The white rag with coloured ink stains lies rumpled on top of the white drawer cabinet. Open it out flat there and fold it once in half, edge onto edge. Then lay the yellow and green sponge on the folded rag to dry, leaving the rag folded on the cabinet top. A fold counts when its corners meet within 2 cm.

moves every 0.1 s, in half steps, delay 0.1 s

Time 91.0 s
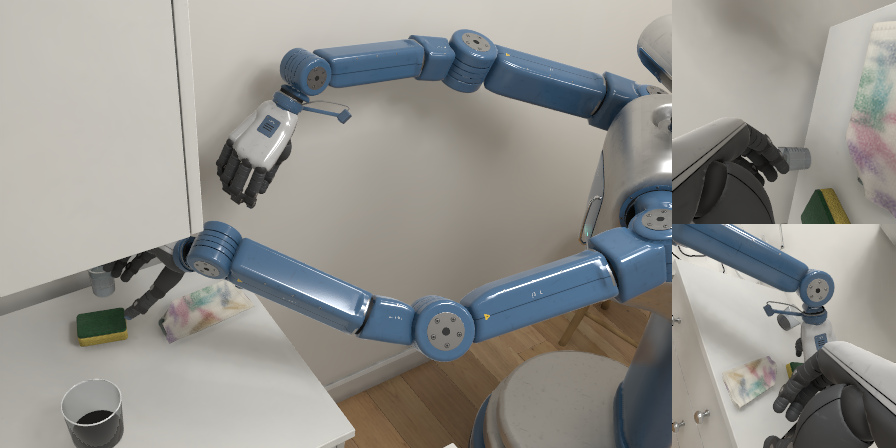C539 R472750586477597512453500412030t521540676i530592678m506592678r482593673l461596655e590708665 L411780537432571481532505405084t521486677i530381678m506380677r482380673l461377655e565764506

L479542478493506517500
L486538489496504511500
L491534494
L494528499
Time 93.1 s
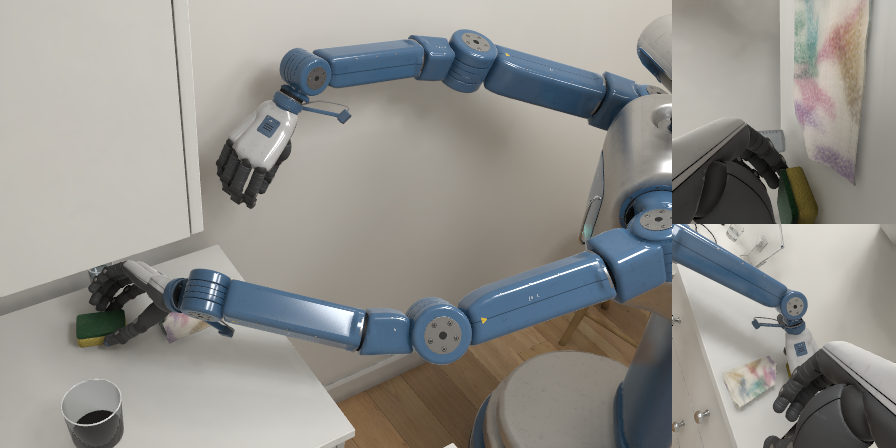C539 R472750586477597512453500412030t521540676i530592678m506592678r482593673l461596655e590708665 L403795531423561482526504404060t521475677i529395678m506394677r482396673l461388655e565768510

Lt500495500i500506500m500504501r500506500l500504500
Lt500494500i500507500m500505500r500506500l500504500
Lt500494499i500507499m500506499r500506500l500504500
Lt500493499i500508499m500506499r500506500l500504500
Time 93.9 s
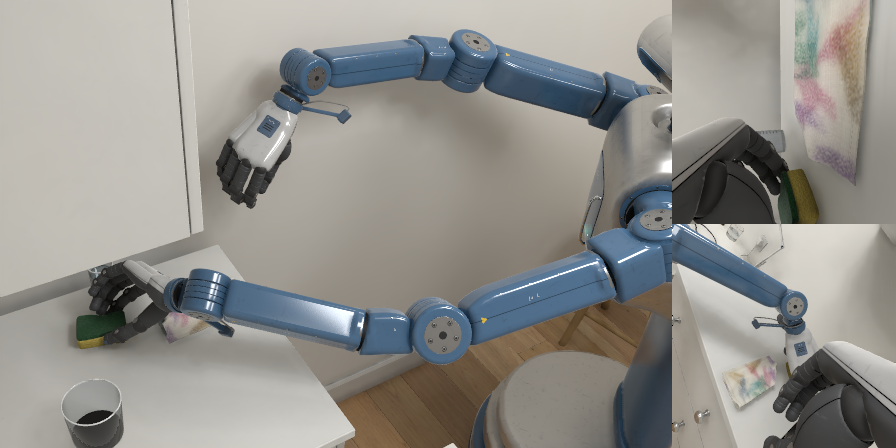C539 R472750586477597512453500412030t521540676i530592678m506592678r482593673l461596655e590708665 L403795531423561482526504404048t520473677i530403679m506404678r482412673l461398655e565768510

Lm500506499r500506500l500505500
Li500502499m500506499r500506500l500506500
Lm500506500r500506499l500506500
Lm500506500r500506499l500506500
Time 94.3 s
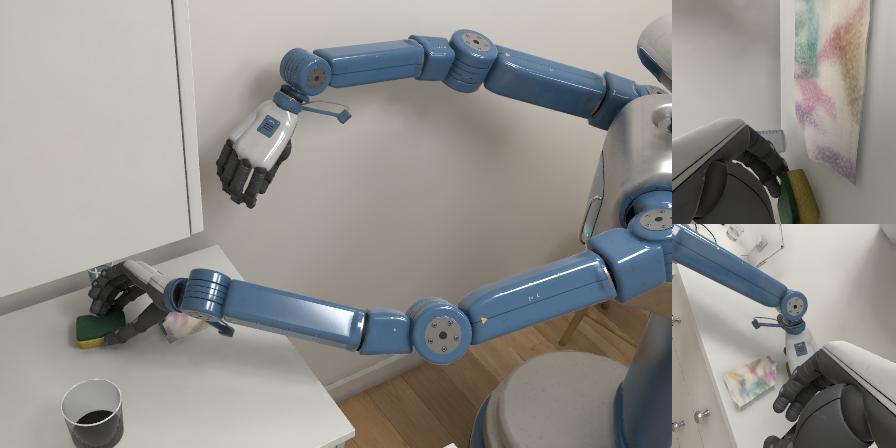C539 R472750586477597512453500412030t521540676i530592678m506592678r482593673l461596655e590708665 L403795531423561482526504404048t521475677i530402679m506408678r482420673l460405655e565768510

Lm500506500r500506500l500506500
Li500501500m500507499l501506500
Lm500508499r500505500l501506500
Lt500493500m500503499r500493500l500498500
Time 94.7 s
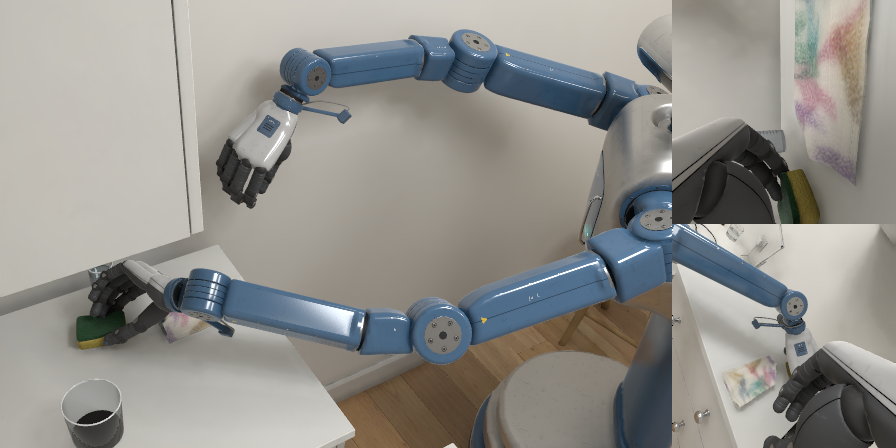C539 R472750586477597512453500412030t521540676i530592678m506592678r482593673l461596655e590708665 L403795531423561482526504404046t521475677i530402678m505412679r482427673l461413655e565768510

Lt501489499i500504499m501504498r500487500l500497500
Lt501484498i500507498m501505497r500488500l500498500
Lt501484498i500508499m500506498r500495500
Li500507499m500506498
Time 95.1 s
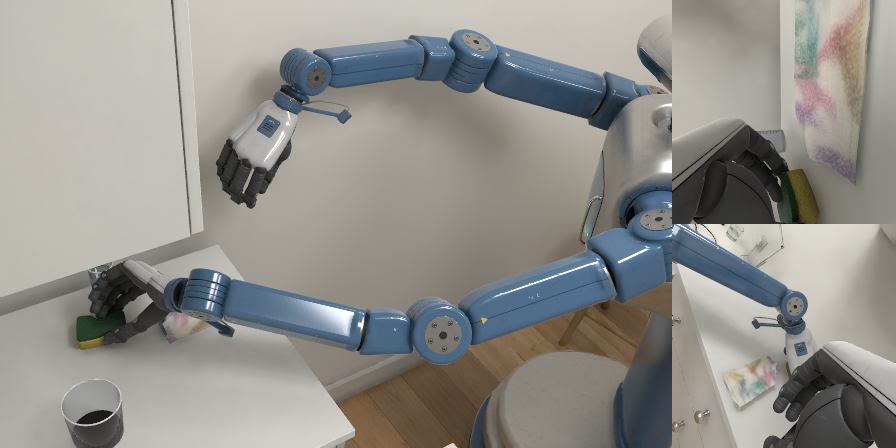C539 R472750586477597512453500412030t521540676i530592678m506592678r482593673l461596655e590708665 L403795531423561482526504404040t521470677i530403678m506414679r482417673l461412655e565768510

Lt501488498i500507499r500501500l500501500
Lt501489498i500507499m501506498r500503500l500502500
Lt501489498
L504496501m500506499l500502500
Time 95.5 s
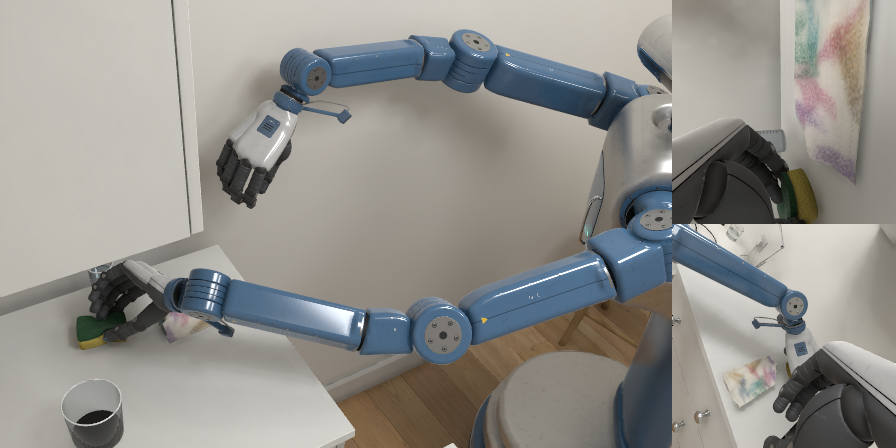C539 R472750586477597512453500412030t521540676i530592678m506592678r482593673l461596655e590708665 L403794531423561482526504404031t521465676i530407678m506417678r482418673l461414655e565768510

L504488501t501489498i500506499m500506499r500501500
L506476503l500502500
L508456503t501489498i500506498m500506498r500501500
L513442504500498500500t501489498i500506498r500502500
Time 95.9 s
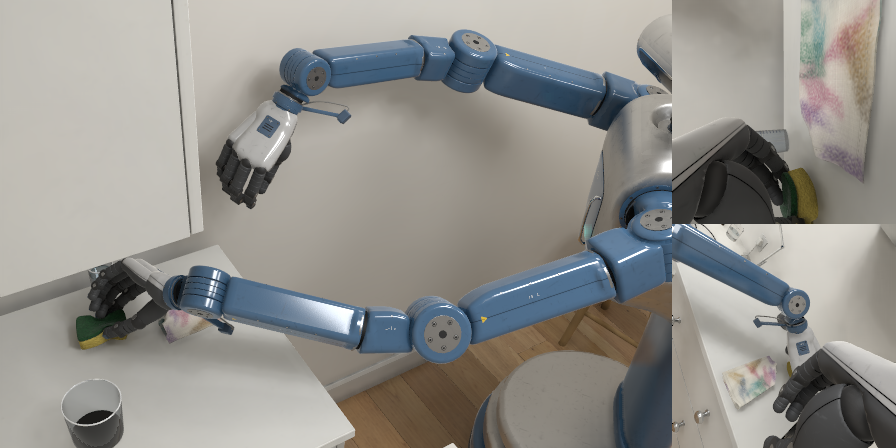C539 R472751586477597512453500412030t521540676i530592678m506592678r482593673l461596655e590708665 L403792531423561482526504404028t521463676i530408678m506419679r482419673l461417655e564768510

L532442512500494500500l500501500e506500475
L552456519500492500500i500506499
L567476526500490500500
L576488531500488500500m501505498
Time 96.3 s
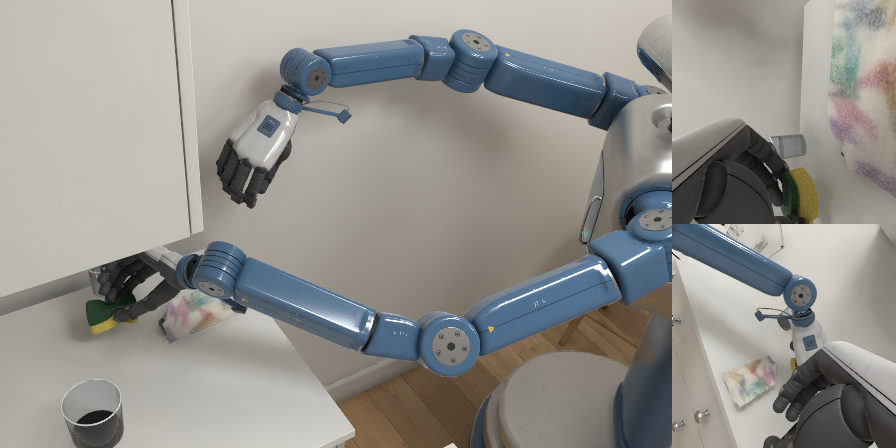C539 R472750586477597512453500412030t521540676i530592678m506592678r482593673l461596655e590708665 L411782534424561478531504405026t521462676i530409678m505420678r482421673l461418655e567769502

L587498537500486500500t501489498r500501500l500501500
L596500541500484500500i499506499
L600500542500482500500m500505499
L600500542500482498500t500489498i500507499r500501500l500501500
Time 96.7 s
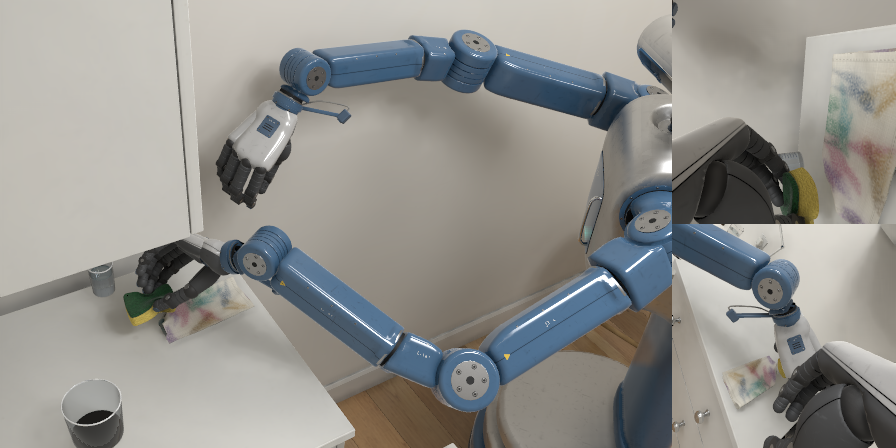C539 R472750586477597512453500412030t521540676i530592678m506592678r482593673l461596655e590708665 L429782541427561469541504409025t522461676i530409678m506421678r482422673l461419655e576780490

L597502539500484498500m500506498
L591504536500484498500t500488498i500508498m500506498r500502500l500502500
L574510529500486498500m500506498
L553516523498490498500m500506498
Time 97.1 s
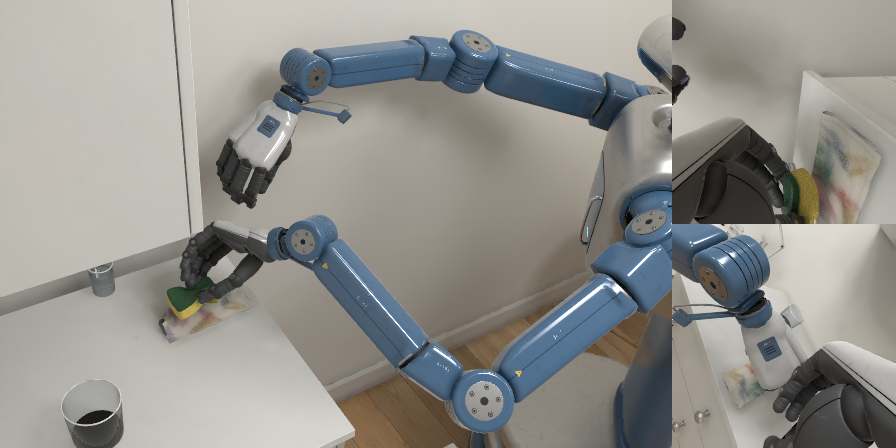C539 R472750586477597512453500412030t521540676i530592678m506592678r482593673l461596655e590708664 L449783548430561462552505414022t522460677i530411678m505422679r482423673l460420655e584788484

L530524513498494498500t500488497i500508498r500501500l500501500
L513530506m501506498r500501500l500501500
L504532501
L502528502500500498500r500501500l501501500
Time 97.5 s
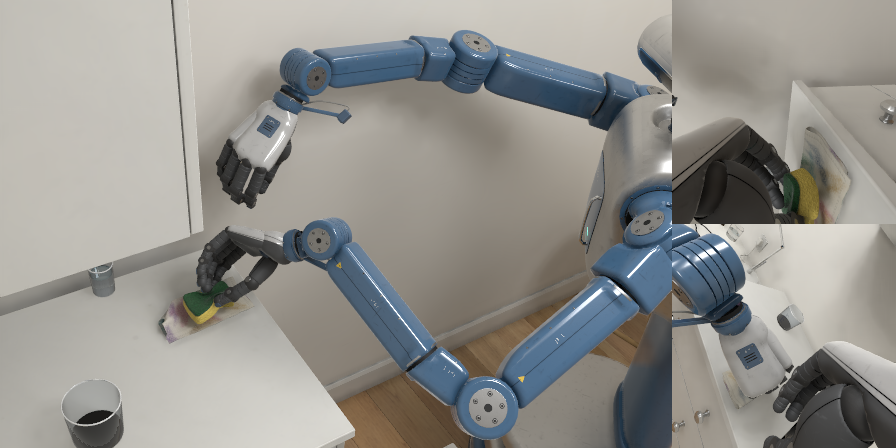C539 R472750586477597512453500412030t521540676i530592678m506592678r482593673l461596655e590708664 L454789549432561459555504416020t521459676i530412678m506424679r482425673l460422655e587792484

L502520502i499508498
L504512503t501488498
L504504501
L502502500l500501500
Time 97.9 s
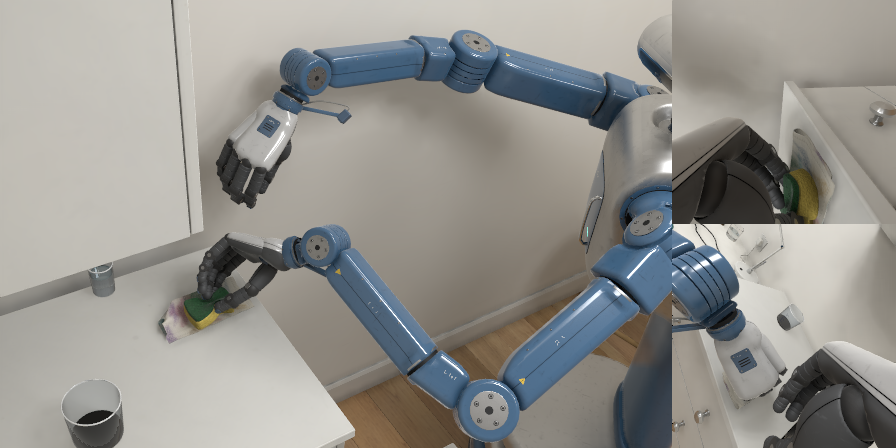C539 R472750586477597512453500412030t521540676i530592678m506592678r482593673l461596655e590708664 L454793550433562459555504416020t521459677i530412678m506424679r482425673l461422655e588794484

Lt501487497i500508498m500506498r500501500
Li500509498
Lr500501500
Lt501492498i500503499m500499499r500494501l498495501
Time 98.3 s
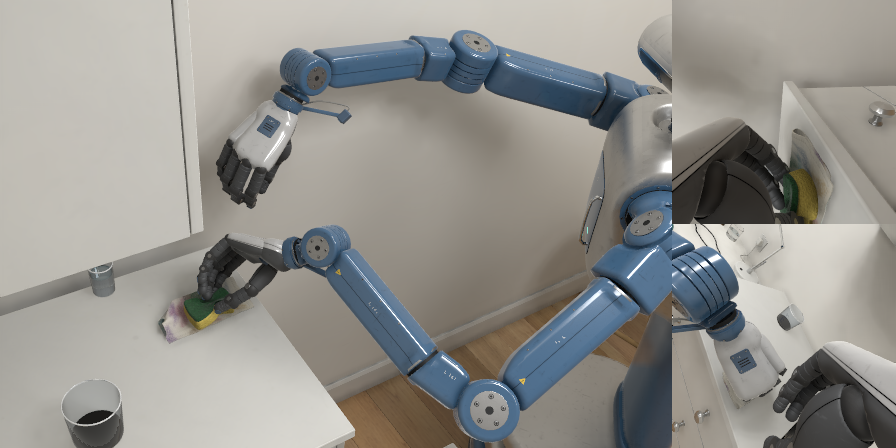C539 R472750586477597512453500412030t521540676i530592678m506592678r482593673l461596655e590708664 L454793550433562459555504416019t521459677i530413679m506425679r482426673l461423655e588794484

Lt501507500i500488500m500481500r499479502l495478502
Lt501520500i500475500m500466500r500464501l498469502
Lt501521499i500477499m500465499r500465499l501471500
Lt500517499i500482499m500475497l502482498
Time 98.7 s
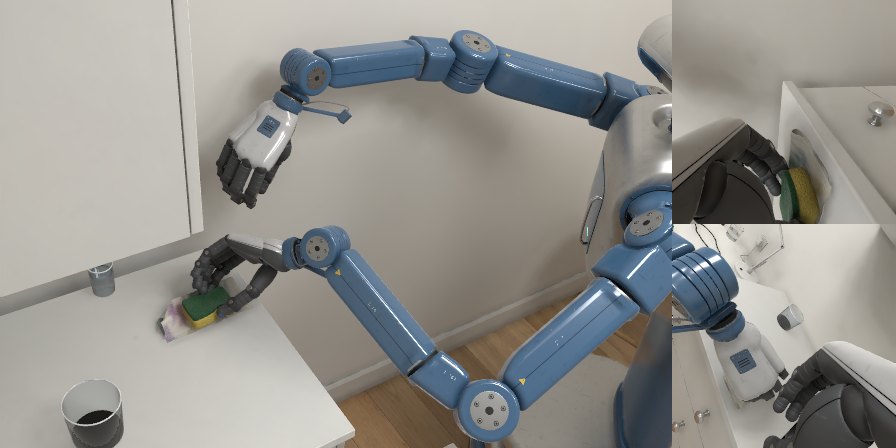C539 R472750586477597512453500412030t521540676i530592678m506592678r482593673l461596655e590708664 L454793550433562459555504416057t521474677i530393679m505397680r482397675l458396658e588794484

Lt500507499i500494499m500491498l503488497
Lt500501500m500500499l502493498
hold
L502492500i500501500
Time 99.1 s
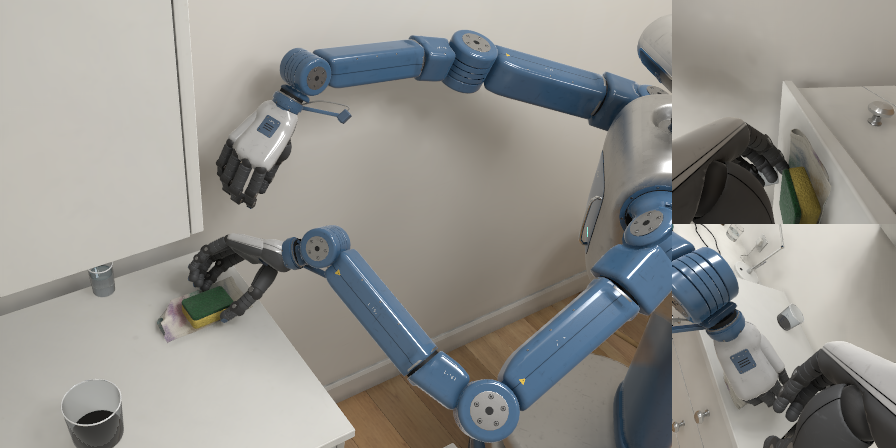C539 R472750586477597512453500412030t521540676i530592678m506592678r482593673l461596655e590708664 L454793550433562459555504416080t521484676i530383678m505383677r482383673l461381655e588794484

L502488500
L504480501
L504472503
L504460501
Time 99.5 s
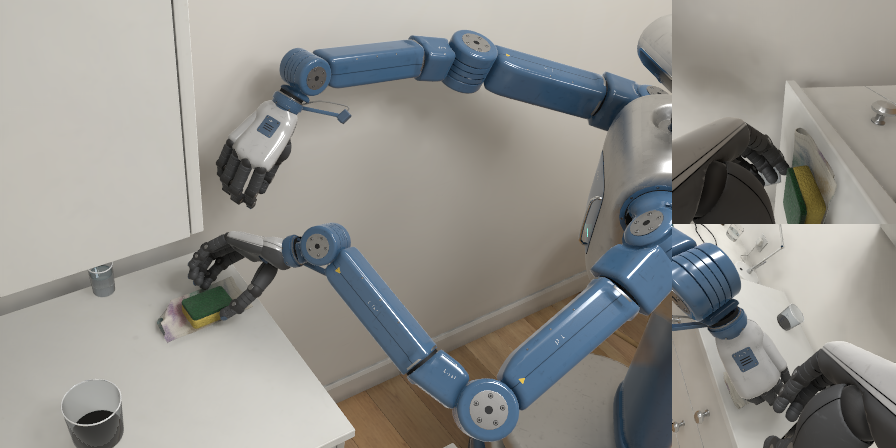C539 R472750586477597512453500412030t521540676i530592678m506592678r482593673l461596655e590708664 L454791549433562459555504416079t521484676i530384678m505384677r482383673l461380655e588793484

L506454499
L516450491503500496500
L529448483505500493500
L544446469508500489500
